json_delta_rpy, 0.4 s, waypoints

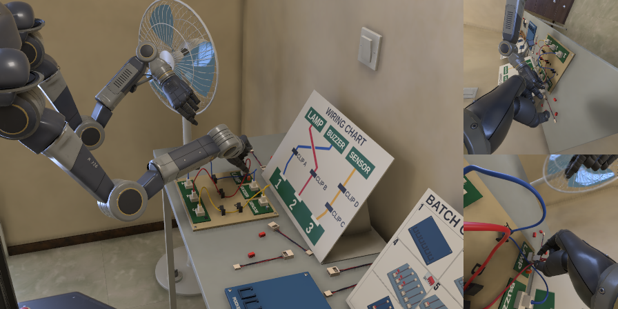R 645 8 42, 54 8 -84, 6 99 13, 1, tips 14 36 124, 15 61 126, 7 45 63, -10 43 56, -22 42 51. L 529 170 142, 58 -1 -81, 1 100 0, 18, tips 15 -24 125, 15 -70 125, 7 -44 74, -10 -40 66, -22 -39 59. Base. Camera 210 -1248 814, 26 84 -48, 96 -30 1

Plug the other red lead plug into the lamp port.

{"right": {"position": {"x": -1.1, "y": -0.1, "z": -7.5}, "rotation": {"roll": -1.1, "pitch": 0.5, "yaw": 1.0}, "grip": 0.00, "thumb": {"thumb_x": 5.4, "thumb_y": 14.9, "thumb_z": -5.0}, "index": {"index_x": 2.6, "index_y": -15.5, "index_z": -5.3}, "middle": {"middle_x": -0.1, "middle_y": 0.0, "middle_z": -0.1}, "ring": {"ring_x": -0.1, "ring_y": -0.8, "ring_z": 0.3}, "little": {"little_x": 0.3, "little_y": -0.4, "little_z": 0.6}}, "left": {"position": {"x": 1.2, "y": 0.0, "z": 0.0}, "thumb": {"thumb_x": -0.1, "thumb_y": 0.3, "thumb_z": 0.0}, "index": {"index_x": -0.1, "index_y": 0.3, "index_z": 0.0}, "middle": {"middle_x": -0.1, "middle_y": -0.2, "middle_z": -1.2}, "ring": {"ring_x": -0.1, "ring_y": -1.0, "ring_z": -0.7}, "little": {"little_x": 0.2, "little_y": 0.0, "little_z": -0.3}}, "base": {"forward": -0.1, "left": 0.3, "turn_left": 0.0}}
